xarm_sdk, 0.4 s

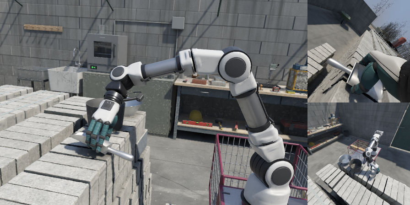R 486 -684 1139, 12 -14 -98, 99 0 12, 68, tips 13 6 125, 21 92 128, 4 84 126, -12 86 122. Camera 1179 -399 1481, -95 -17 -26, -20 98 7
arm.set_servo_cartesian([486.2, -684.0, 1139.1, 172.8, 7.9, 89.0])
arm.set_gripper_position(599)
arm.move_thumb(13.0, 5.7, 124.6)
arm.move_index(21.2, 92.3, 127.9)
arm.move_middle(3.9, 84.3, 125.7)
arm.move_ring(-12.4, 86.1, 121.8)

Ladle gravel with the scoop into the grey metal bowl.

arm.set_servo_cartesian([486.3, -684.0, 1138.8, 172.7, 7.9, 89.1])
arm.set_gripper_position(830)
arm.move_thumb(14.3, -11.4, 123.0)
arm.move_index(21.2, 102.3, 125.2)
arm.move_middle(3.9, 99.7, 125.1)
arm.move_ring(-12.4, 98.9, 121.8)
